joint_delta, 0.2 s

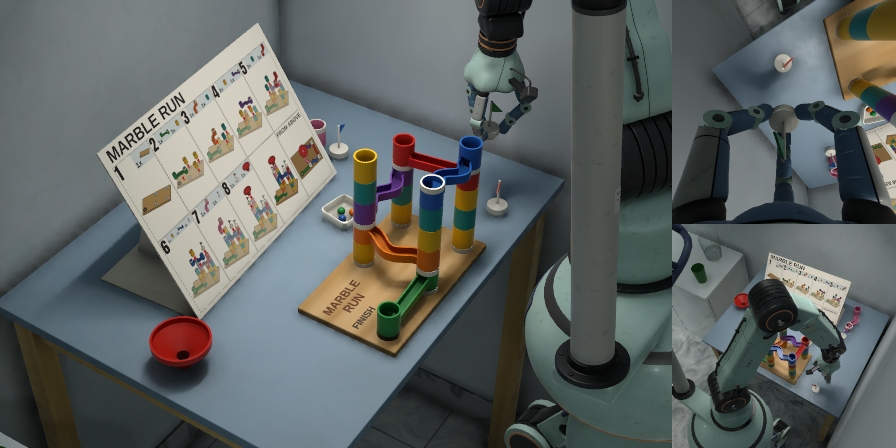R joints 33 17 129 10 27 -78, 291 -202 153, 0 0 -100, 80 60 0, 28, tips 0 -22 144, 19 11 144, -19 11 144. Torso joints 272. Base. Camera -413 1120 1202, 47 -60 -65, -80 -61 -1

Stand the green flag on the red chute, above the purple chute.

R470475499487523329485t500525487i469481477m531483478 B500500500
